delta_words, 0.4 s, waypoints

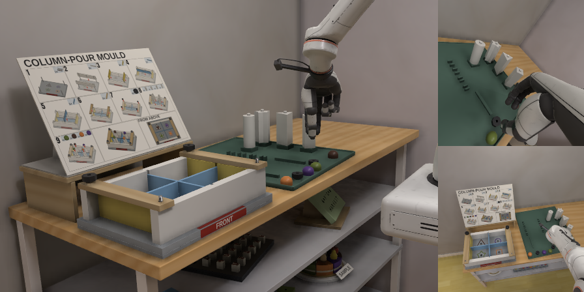R 267 308 1444, -1 100 1, 22 0 98, 37, tips 21 37 177, 33 96 178, 9 96 178, -14 57 94, -30 56 85. Base. Camera 426, -1 23 97, 100 4 0

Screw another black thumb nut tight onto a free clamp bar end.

R down 14 near 1 cw 17 open 1t500500500i500500500m500500500r500500499l500500500 B500500500
